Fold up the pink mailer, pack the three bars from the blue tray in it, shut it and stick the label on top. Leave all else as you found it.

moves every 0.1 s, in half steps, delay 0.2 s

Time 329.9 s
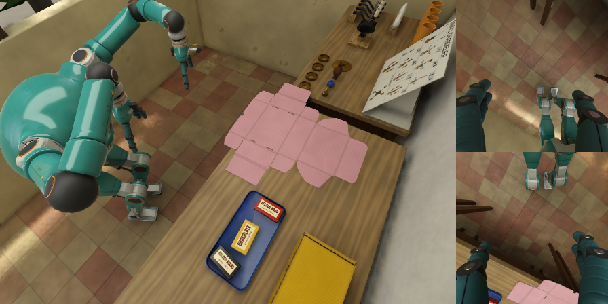C557 R409646369499600500496500600126t500425646i512574647m488574647e408602296 L441659459501600499504499400126t500575645i512426647m488426647e391615514

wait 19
B501501499
B503503497
B505506495
B508510492
B511513489
B513516487
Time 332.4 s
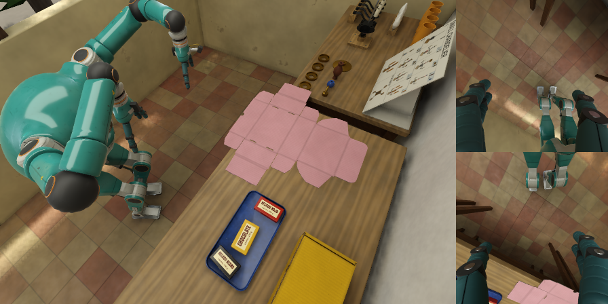C557 R410646369499600500497500600126t500425646i512574647m488574647e408602297 L443659460501600499503499400126t500575645i512426647m488426647e395615516

B515519484
B518521482
B520524480
B522526478
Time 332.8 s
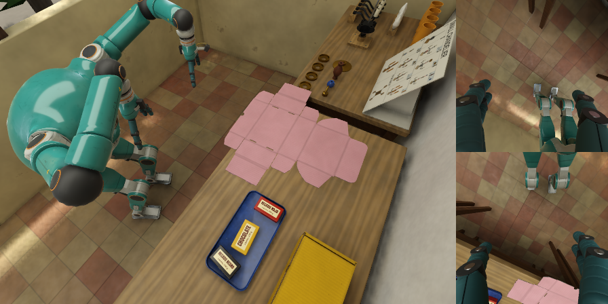C557 R415646373499600500502500600126t500425646i512574647m488574647e410602301 L452659462501600499499499400126t500575645i512426647m488426647e407615520

B525529475
B526531473
B528532472
B529533471
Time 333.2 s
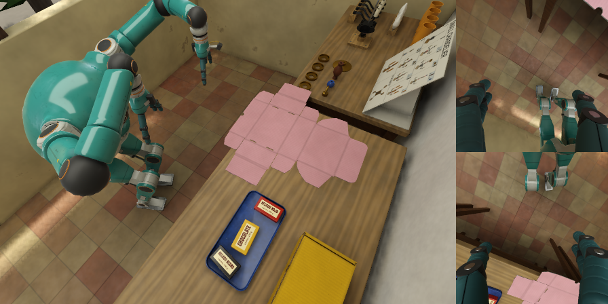C557 R423646379499600500509500600126t500425646i512574647m488574647e413602308 L466659465501600499492499400126t500575645i512426647m488426647e426615526

B530535470
B531537469
B532537468
B533537468
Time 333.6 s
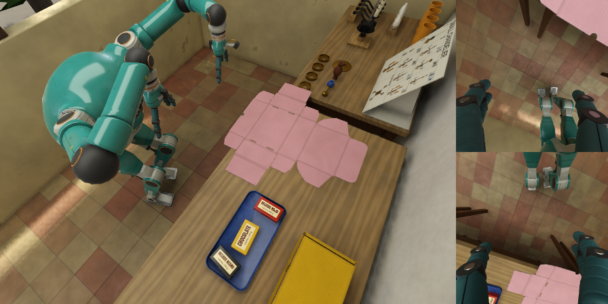C557 R434646385499600500518500598126t500425646i512574647m488574647e417602315 L485659466500600499483499402126t500575645i512426647m488426647e451615532

B533538468
B533538467
B532537467
B532537468
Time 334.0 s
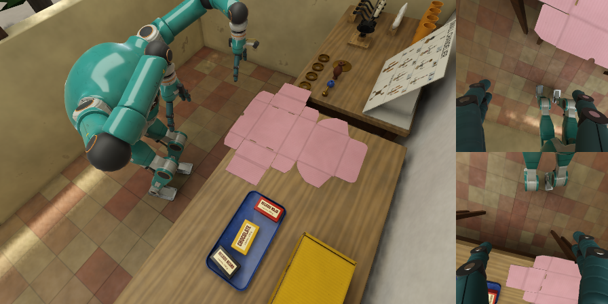C557 R446646390499600500527500596126t500425646i512574647m488574647e423602323 L505659467500600499473499404126t500575645i512426647m488426647e478615535

B531536469
B530535470
B529534471
B528533472
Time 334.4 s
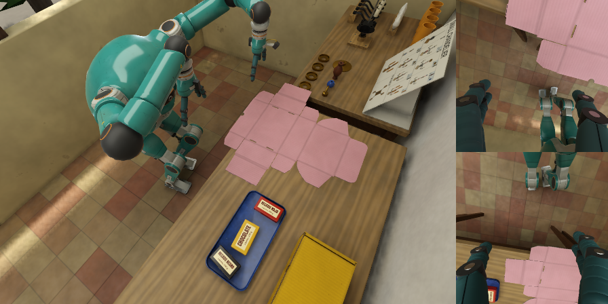C557 R459646395499600500537500593126t500425646i512574647m488574647e429602329 L525659465500600499464499407126t500575645i512426647m488426647e504615535

B526531473
B525529475
B523527477
B521525479
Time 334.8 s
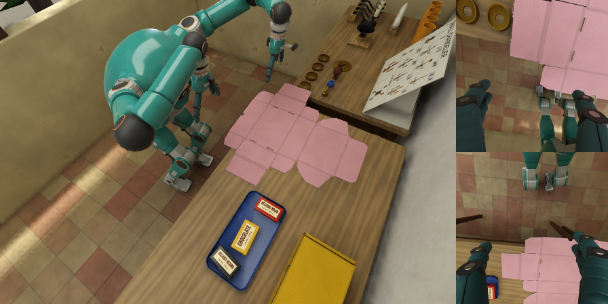C557 R470646398499600500545500590126t500425646i512574647m488574647e435602335 L542659462500600499456499410126t500575645i512426647m488426647e527615534

B518522481
B516519484
B514516486
B511513488
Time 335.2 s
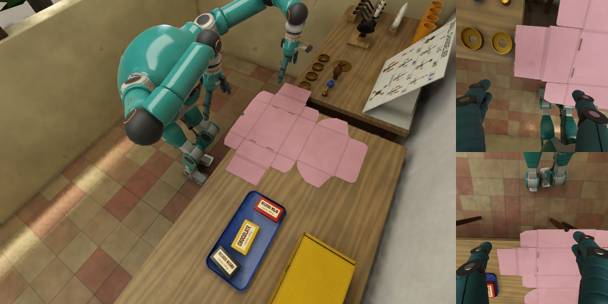C557 R479646399499600500550500587126t500425646i512574647m488574647e439602338 L554659459500600499450499413126t500575645i512426647m488426647e543615531

B509510491
B506508494
B503505497
hold
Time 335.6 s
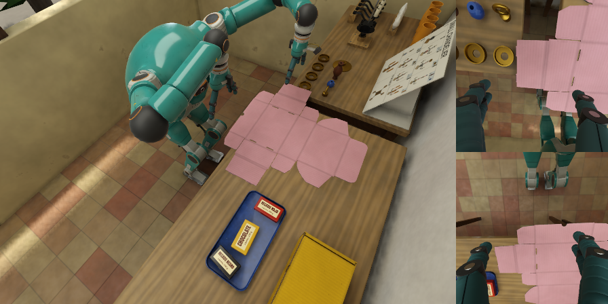C557 R483646399499600500553500585126t500425646i512574647m488574647e441602340 L561659456500600499447499415126t500575645i512426647m488426647e550615530

hold
hold
hold
hold
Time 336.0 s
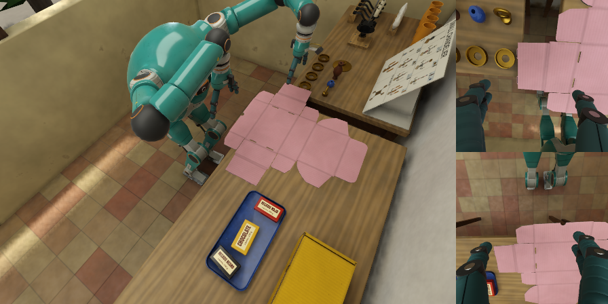C557 R483646400499600500553500585126t500425646i512574647m488574647e441602340 L561659456500600499447499415126t500575645i512426647m488426647e551615530

R507510508500514496500t500506500i500494500m500494500 L500508482500484500500
R514520516503530490500t500512500i500488500m500488500 L499514463500470500500
R518524521504536488500t500511500i500489500m500489500 L499516454500464500500
R518524521504534488500t500509499i500490499m500490499 L500516457500464500500
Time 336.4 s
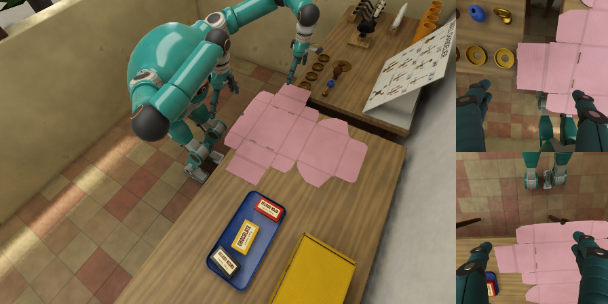C557 R485647401502600500559499581123t500429646i512570647m488570647e442602340 L561660454500600499454499411126t500575645i512426647m488426647e552615526

R516522522502534488500t500507500i500490500m500490500 L499516459500464500500
R516524522502534488500t500506500i500489500m500489500 L500516457501464498500
R516524520502534488500t500506500i500488500m500488500 L500516457501464498500
R516524520504534488500t500507500i500489498m500489498 L500516457500464500500
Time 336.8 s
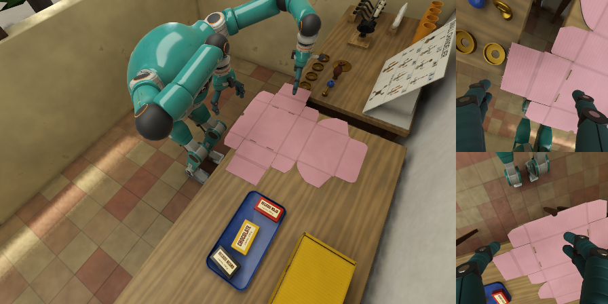C557 R489653406511599500578491562097t500441646i512555647m488555647e445601342 L561664444500600499480499402126t500575645i512426647m488426647e554616517

R518522521504534488500t500507499i500489492m500489492e516490513 L500518457498466499500
R518522521502534488500t500508500i500488487m500488487 L500518457498466499500e501500460
R516522522502534488500t500508497i500489486m500489486 L500516457500464500500
R516524522504536488500t500509493i500496493m500496493 L498514456500464500500
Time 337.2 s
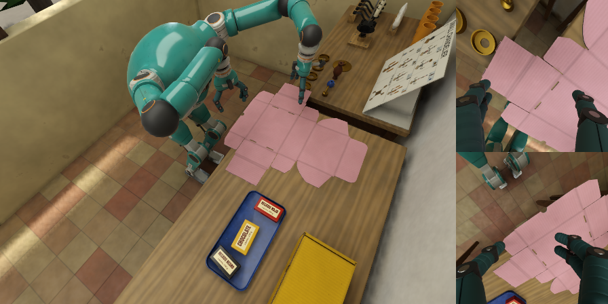C557 R493658410519598498590483539073t500450645i512540642m488540642e449600345 L561668435500600500507499400126t500575645i512426647m488426647e555617508

R516524520504536488500t500509490i500498496m500498496 L498516456500464500500
R516524520504534488500t500511487i500499499m500499499 L499516459499464497500
R517524523502534488500t500510496i500497499m500497499 L500518457499464497500
R517524523502534488500t500498501i500499500m500499500 L500516457500466500500
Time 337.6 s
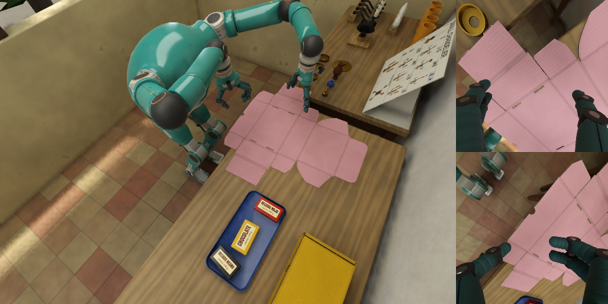C557 R496663414527596494596474514053t500462637i512532631m488532631e456599349 L561671425500600500534500406126t500575645i512426647m488426647e555618499

R517524523504534488500t500499499 L500516457500466500500
R516522520504534488500t500501496 L499516459498466499500
R516522520502536488500t500506498i500496498m500496498 L500516457498464499500
R517526523502536488500t500500499i500501500m500501500 L500516457500464500500
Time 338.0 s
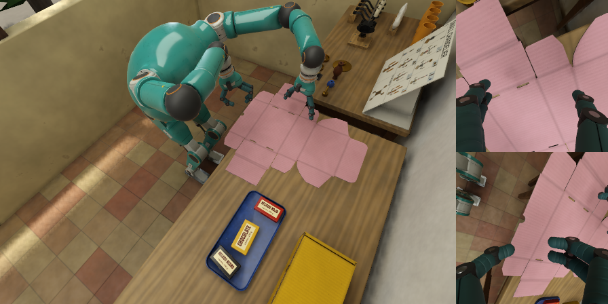C557 R500668419533594488593466489047t500466633i512530631m488530631e465599356 L561675415500600500558500418126t500575645i512426647m488426647e553620489

R516530520504532488500t500500498 L500518462500468500500
R513534518503528490500t500499498e535508537 L500520466498472499500
R512538516502526492500i500501500m500501500e535512537 L499524472498476499500
R512540516502522492500e533518531 L501526478500482500500
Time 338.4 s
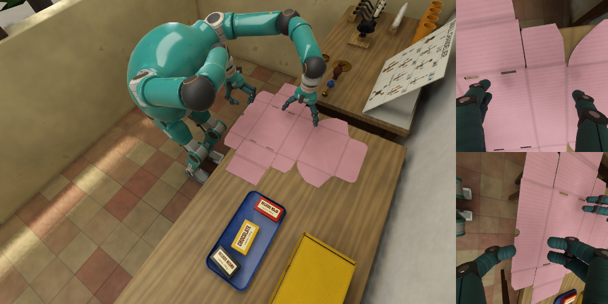C557 R504674424537591481584458465045t500468630i512531631m488531631e474600366 L561679407500600500577500436126t500575645i512426647m488426647e551622480

R509544509503514495500 L501528485500488500500
R504546505502508496500 L500530491500494500500
R501544503 L500528496
R500540500 L498526499
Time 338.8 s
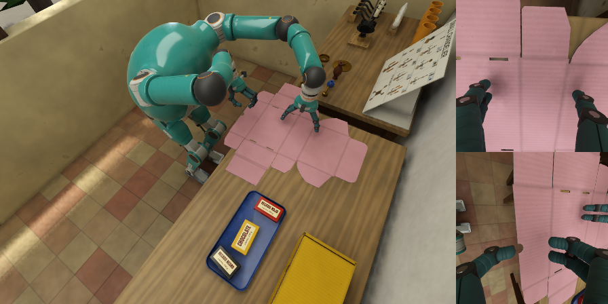C557 R506683426538589476576455453046t500468630i512531631m488531631e480606371 L561684402500600500584500446126t500575645i512426647m488426647e550626476

R500526500 L497524501500500500500
hold
Lm500502501
Li500502501
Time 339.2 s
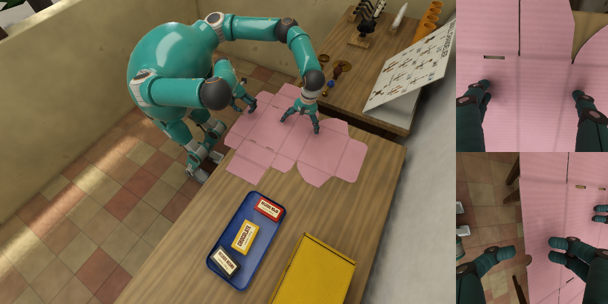C557 R506690426539589476575454453046t500468630i512531631m488531631e482610372 L561686402500600499585500447126t500576645i512425646m488425646e550626476

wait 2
Lm500502501
Lt500499501i500502501m500503501
R504500497
Li500503501
L500524500
Lt500498500
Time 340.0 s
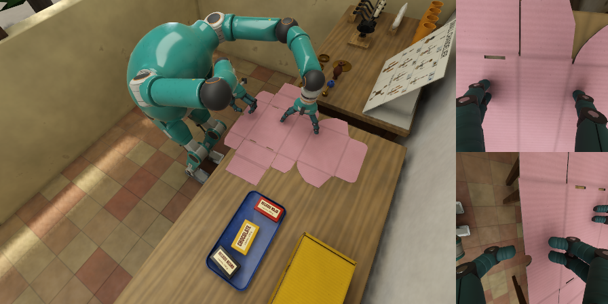C557 R506690426539589476575454453046t500468630i512531631m488531631e482610371 L561686402500600499585500447126t500576646i512425646m488425646e550626476

Lm500503502
R504502497 Li500503502
R510508498499500502500 Lm500504502
R516514500 Li500504502
R519512494 Lt500498501m500505502
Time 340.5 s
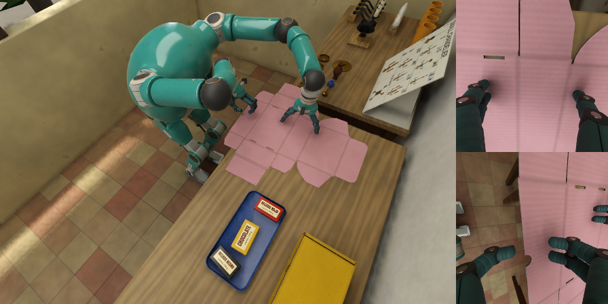C557 R507690426539589476576455453046t500468630i512531631m488531631e482610371 L561686402499600499585500447126t500575645i512425646m488425646e550626476

R523504487
R525496484501500503500 L497524501501500498500t500498502
R524490485505500507500
R517482489510502515500e482488479 Li500504502m500505502
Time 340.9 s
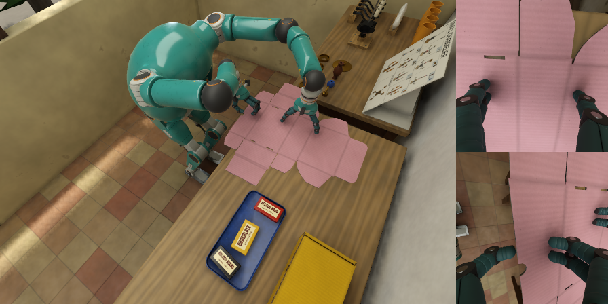C557 R511692425538589476576455453046t500468630i512531631m488531631e482612370 L561686402499600499585500447126t500576645i512425647m488425646e550626476

R512474490512502520500 L500524500t500497501i500504501
R506466480515500524500
R503460465516500525500t500502499
R508452452511500517500t500503499
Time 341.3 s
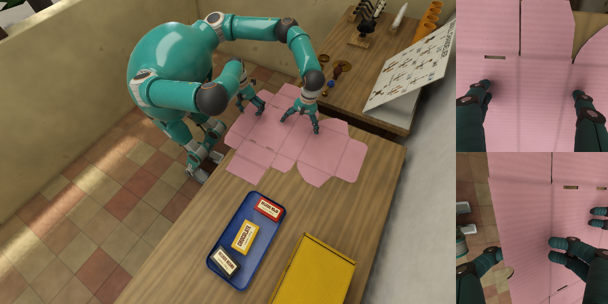C557 R513688423526595482580468449048t500466630i512531631m488531631e477609364 L561686402500600500585500447126t500576646i512426647m488426647e550626476

R517450448t500504498
R524456442 Lt500497501
R531466437t500505498 Li500504502m500505502
R536480433t500505498
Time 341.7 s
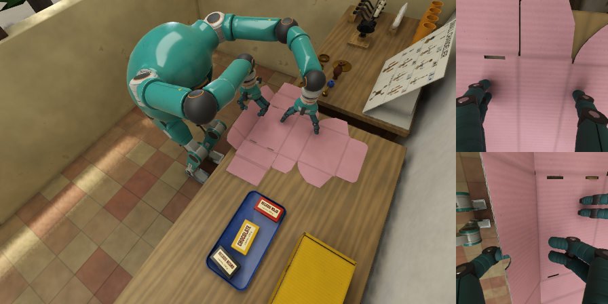C557 R515678413517598489583480448048t500465631i512531631m488531631e469607355 L561686402499600500585501447126t500576645i512426646m488426647e550626476

R538492432t500505498e476500478
R537506436t500505498 Lt500496502
R535518439t500505498
R531528446498500499500
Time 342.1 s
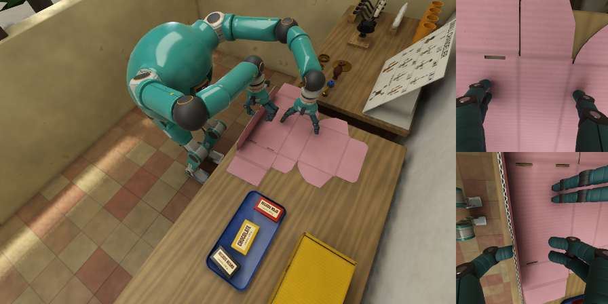C557 R522674400517598489583480448047t500467629i512531631m488531631e464608351 L561686402499600500585500448126t500576645i512426647m488426647e550626476

R519528456
R473506474501500503500t500502500 Lt500495502
R428486486503494506500t500501501
R406498489502464508500t500500502 Lm500506502
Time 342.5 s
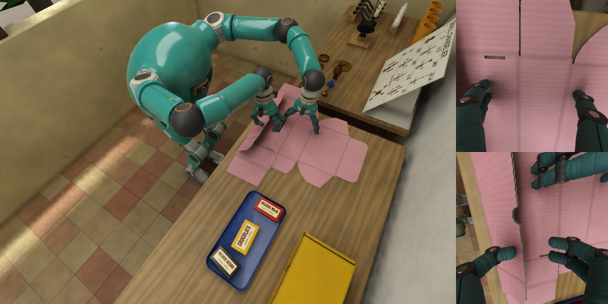C557 R526678391517598489583480448043t500470627i512531631m488531631e461611347 L561686402499600499585500448126t500576645i512426647m488426647e550626476

R402522484502436510500e419508452
R413548467503428511500t500499501e418524454
R429558455502436510500e422532459
R457540466501462507500t500498501e451522476
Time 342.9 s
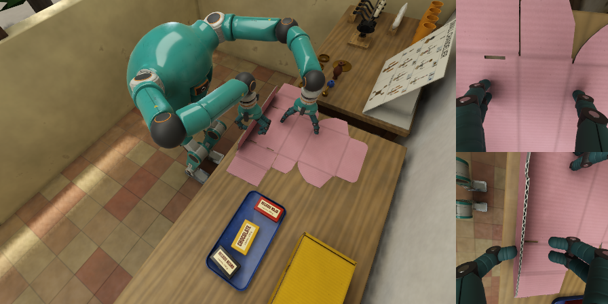C557 R506680387513599496596486476043t500471629i512531631m488531631e444613337 L561686402499600500585500448126t500576645i512426647m488426646e550626476

R486516488501486503500e485508494 Lm500506502
Lt500495502
Rt500499500
hold
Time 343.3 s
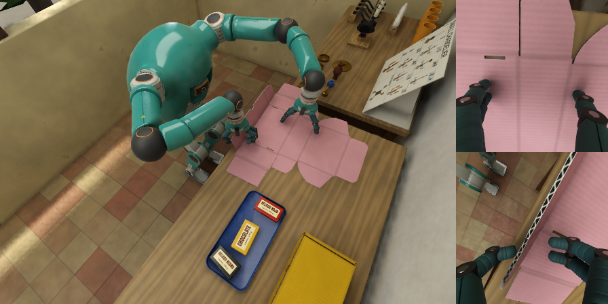C557 R498687382511599500599489500045t500469630i512531631m488531631e438616334 L561686402499600499585500448126t500576645i512426647m488426646e550626476

R503500499
Lt500494502
hold
R504500497500498500500 Li500505502
R514496487500480500500
R526490477500460500500
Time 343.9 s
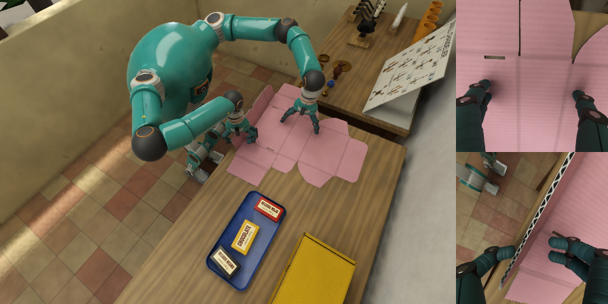C557 R499687382510599499599490501046t500468630i512531631m488531631e438616334 L561686402500600500585500448126t500575645i512426647m488426646e550626476

R536486483499448502500
R545486497499442502500
R549488510500442500500e540500514
R548492521500444500500t500501499e545500517
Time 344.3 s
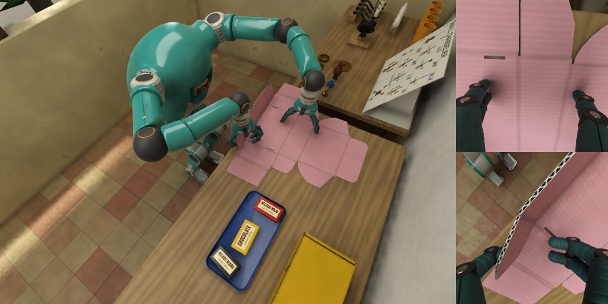C557 R505684379509600503593490536046t500467630i512531631m488531631e441617334 L561686402499600500585500447126t500575645i512426647m488426646e550626476

R543496530500448500500e547504518
R539502537500454500500e548504521
R535506541500462500500
R529508543500474500500 Lm500507503
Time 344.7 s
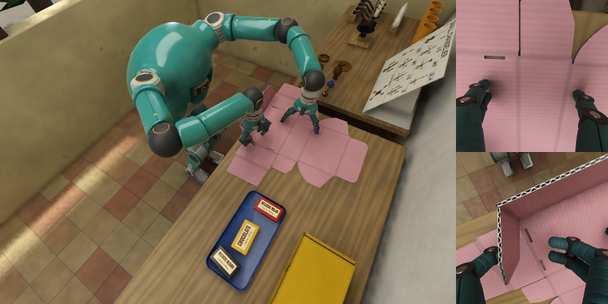C557 R515682386507600507572490568046t500468629i512531631m488531631e451617339 L561686402500600500585500447126t500575645i512426647m488426646e550626476

R523508542500490500500t500501500
R517510541500504500500
R508510540501510498500
R501512537501510498500 Li500506502
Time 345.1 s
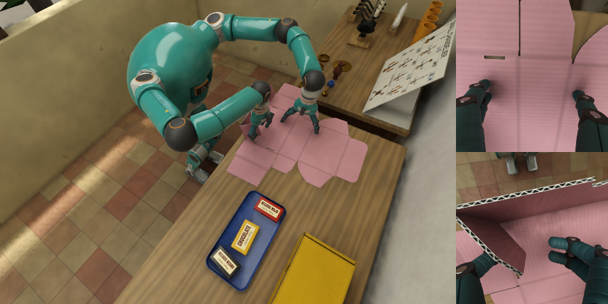C557 R519684395506600507565491575046t500468629i512531631m488531631e459618343 L561686402499600500585500447126t500575645i512426647m488426647e550626476

R497510530502508501500t500501500 Lt500493503
R494504520
R490474493500496500500
R485440465501488498500
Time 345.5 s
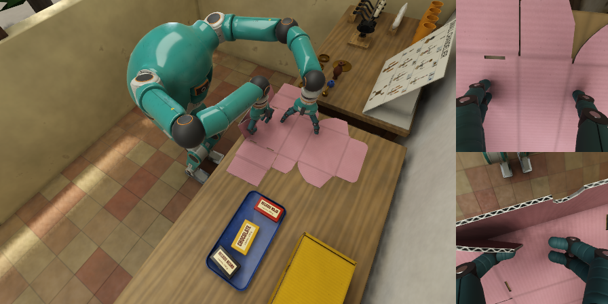C557 R519685402507599507569490572046t500468629i512531631m488531631e462619345 L561686402499600499585500447126t500575645i512426647m488426647e550626476

R484420444505480496500e442466473
R489418431507474495500
R504438416506476497500
R519462401504484500500
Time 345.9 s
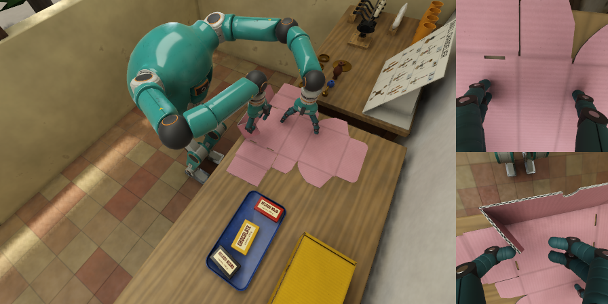C557 R516670391509599511558486580045t500468629i512531631m488531631e451613340 L561686402499600499585500447126t500575646i512426646m488426647e550626476

R531490394502492501500t500499500
R543510394 Lt500493502
R548526397497500501500e514512503
R553540406495500502500
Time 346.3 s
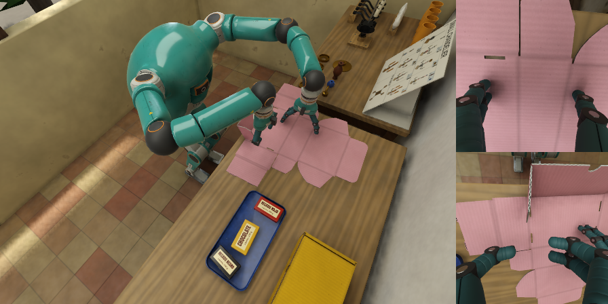C557 R522666369508599515552483584046t500468629i512531631m488531631e447616337 L561686402499600499585500448126t500575645i512426646m488426647e550626476

R556560433495500502500
R554580458494500503500 Lm500508503
R536590479 Lt500493503
R518586492
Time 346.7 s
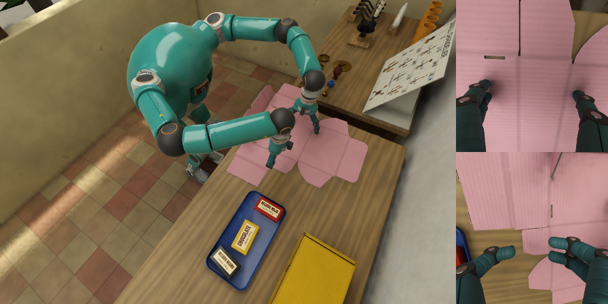C557 R533678354506599512552487585046t500468629i512531631m488531631e456622340 L561686402499600499585500447126t500575645i512426646m488426647e550626476

R505562498
R502536501
R502518501
Rt500500501
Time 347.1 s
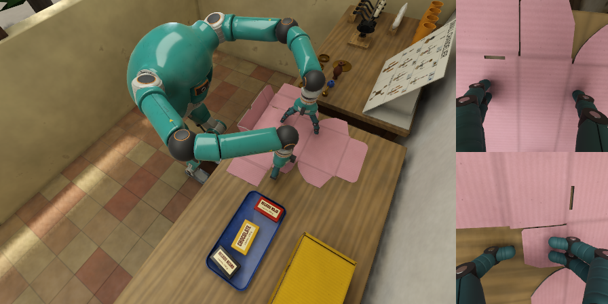C557 R535691353506599510552488585046t500468628i512531631m488531631e457628340 L561686402499600499585500447126t500575645i512426646m488426647e550626476

R503512499t500500502
hold
Rt500499503
hold
R504510502
R511506508t500498503e506494506 Lm500507502
R517504516t500498503
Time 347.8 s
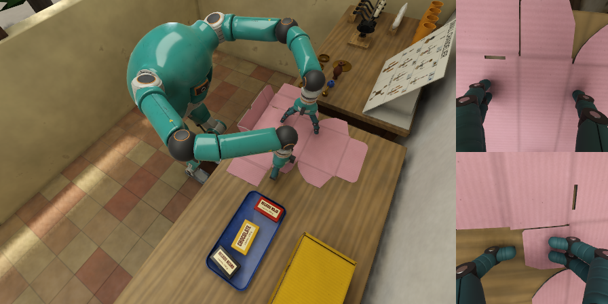C557 R534691352506599509552489585045t500469628i512531631m488531631e458628340 L561686402499600499585500447126t500575645i512426647m488426647e550626476

R516504520t500499503
R515504519
Lt500492503
Li500505502
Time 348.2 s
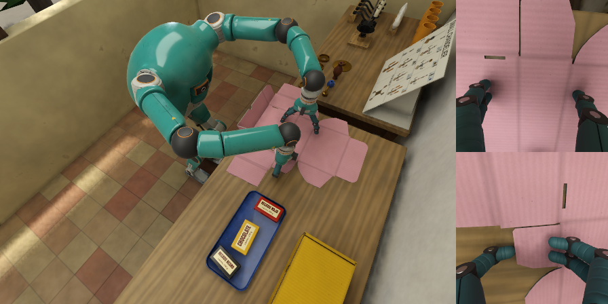C557 R537690355506599509552489585048t500466631i512531631m488531631e460627342 L561686402499600500585500447126t500575645i512426647m488426646e550626476

R506504506t500503500
R504500505
R506494506t500504500
R506488506t500505499
R505482507497500501500 Lm500508503
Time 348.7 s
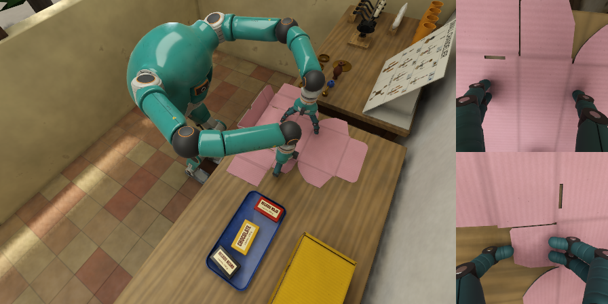C557 R537690356506599510552489585049t500465632i512531631m488531631e461627342 L561686402500600500585500447126t500575645i512426646m488426646e550626476

R507478508494500503500t500506498
R510476515489498508500t500507497
R511476517485498510500
R516478522481500510500t500508497
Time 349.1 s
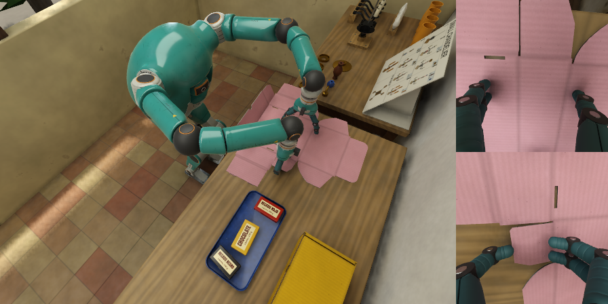C557 R538685356503600505552495585049t500465632i512531631m488531631e463624345 L561686402500600500585500447126t500575645i512426646m488426646e550626476

R518480526479500514500t500508497
R522482535475500516500t500508496
R522484535476500515500t500509496
R511474517496498503500
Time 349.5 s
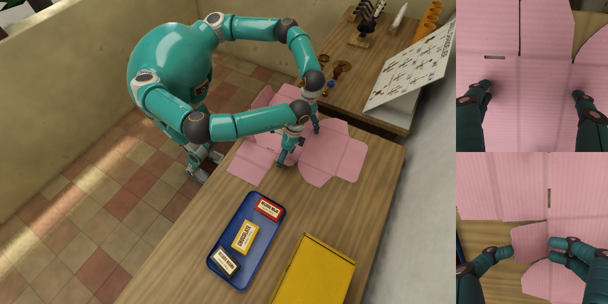C557 R540680360492599488552514584049t500465630i512531631m488531631e472620353 L561686402500600500585500447126t500575645i512426646m488426646e550626476

R496472491519498490500t500509498 Lm500508503
R478502456527500483500t500503501e440506438 Lm500508503
R468540440528500481500t500496502e427524429 Lm500508504
R474560450527500483500t500495502e437534444 Le501500503
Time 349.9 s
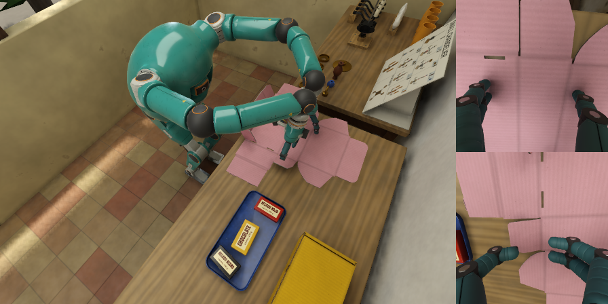C557 R539676358497600495552506585040t500474627i512531631m488531631e468619350 L561686402500600499585500447126t500575645i512426646m488426646e550626476

R488560471525500486500t500496501e454538462
R512540511520500488500
R529518543516500491500
R527496539509500496500t500499500
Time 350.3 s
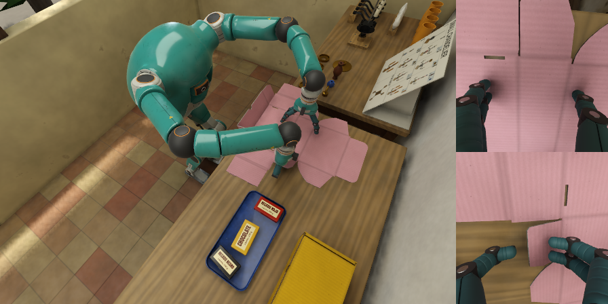C557 R537688353508599513552484584045t500469629i512531631m488531631e458627341 L561686402499600499585500447126t500575646i512426647m488426647e550625476

R515480519
R513466518 Lm500508502
R519460528
R527464539
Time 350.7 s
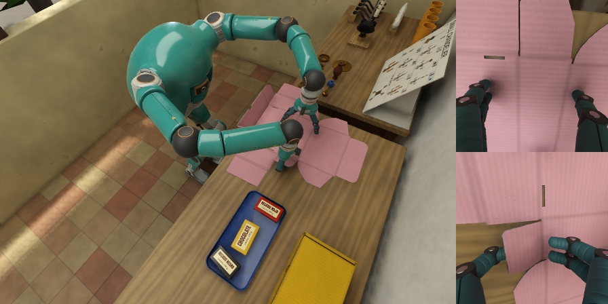C557 R541684360510598517551480583046t500468629i512531631m488531631e461626343 L561686402499600499585500447126t500575646i512426647m488426647e550625476

R530474546500500500500 Li500506503
R531488548t500501500
R531500548e531494528 Lt500493503
R532514546e528500528 Li500506502
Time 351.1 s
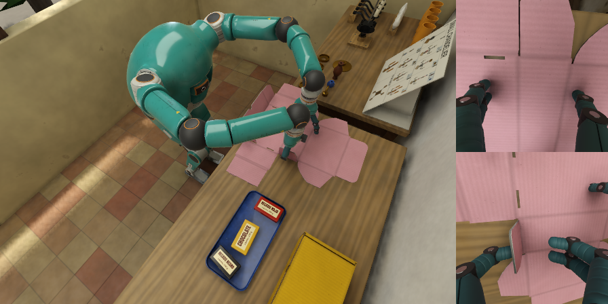C557 R547678370510598517551480583047t500467630i512531631m488531631e467624348 L561686402500600499585500447126t500575646i512426647m488426646e550625476

R529524543e529508527
R523532533t500502500 Lm500508503
R518538526
R514538516
